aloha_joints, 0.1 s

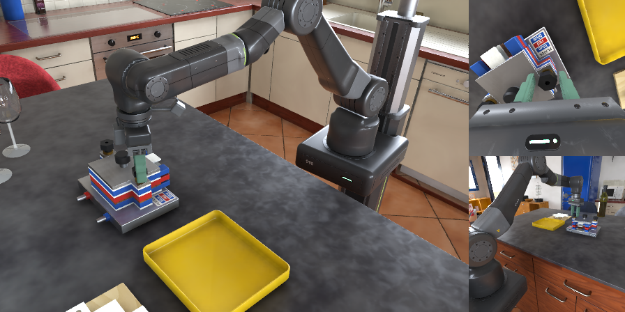R joints 10 57 40 0 83 -158, 726 -188 122, 1 0 -100, 53 85 0, 42. Torso joints 529. Base. Camera 1164 431 628, -66 -54 -53, -65 76 4
[0.180, 0.991, 0.691, -0.003, 1.451, -2.760, 0.38, 0.529, 0.000, 0.000, 0.000]

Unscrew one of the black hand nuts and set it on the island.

[0.181, 0.992, 0.687, -0.004, 1.459, -2.268, 0.38, 0.529, 0.000, 0.000, 0.000]
